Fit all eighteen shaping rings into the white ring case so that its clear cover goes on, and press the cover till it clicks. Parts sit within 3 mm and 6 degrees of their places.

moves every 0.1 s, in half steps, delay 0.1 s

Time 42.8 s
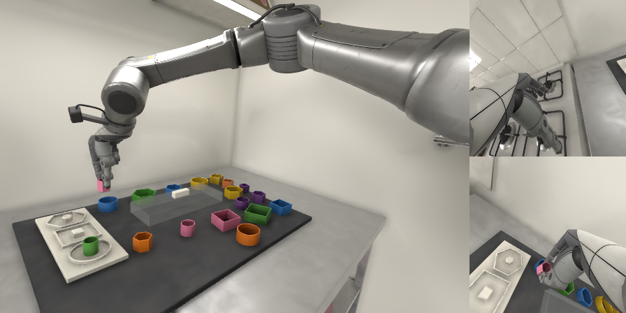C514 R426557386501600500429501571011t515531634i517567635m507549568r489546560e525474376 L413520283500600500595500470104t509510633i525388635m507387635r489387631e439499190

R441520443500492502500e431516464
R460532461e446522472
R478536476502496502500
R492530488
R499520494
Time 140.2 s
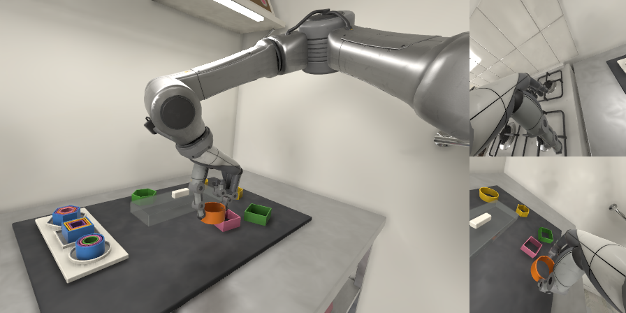C514 R494559369501600500574499567029t513519634i517581635m507547572r489544563e544472383 L412520283500600500595500470104t509510633i525388635m507387635r489387631e439499190

R403498463t501511498m500501497
R403496463t501511498r500501499
R403498463t501512498m500501499r500501499
R403500463
R409500464
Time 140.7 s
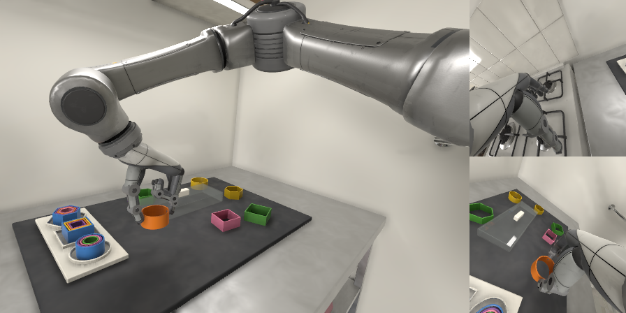C514 R467559360501600500574499567030t513519634i517581635m507548568r489546560e519474372 L413520283500600500595500470104t509510633i525388635m507387635r489387631e439499190

R416502467
R430506471
R449510479
R470512489
R489512496
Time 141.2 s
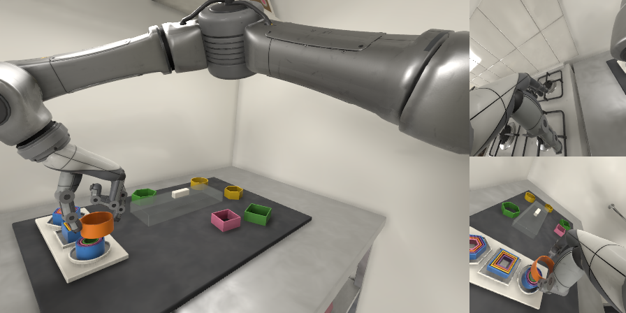C514 R446561352501600500574499567030t513519634i517581635m507548568r489546560e501480359 L413520283500600500595500470104t509510633i525388635m507387635r489387631e439499190

R498508498
hold
hold
hold
R502502498502500502500
